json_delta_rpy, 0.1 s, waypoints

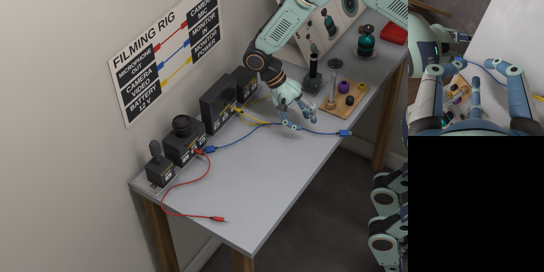R 352 83 78, -57 12 -82, 75 -33 -57, 37, tips 0 -27 146, 23 13 147, -23 13 146. Base. Camera 233 1287 1309, 24 -64 -73, -96 -25 -9

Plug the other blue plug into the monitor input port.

{"arm": {"position": {"x": -32.7, "y": -8.0, "z": -8.8}, "rotation": {"roll": 9.7, "pitch": 14.0, "yaw": 27.2}, "thumb": {"thumb_x": 0.0, "thumb_y": -0.1, "thumb_z": 0.0}, "index": {"index_x": 0.0, "index_y": 0.1, "index_z": 0.0}, "middle": {"middle_x": 0.3, "middle_y": -0.4, "middle_z": 0.0}}, "base": {"forward": 0.3, "left": -0.3, "turn_left": 0.0}}
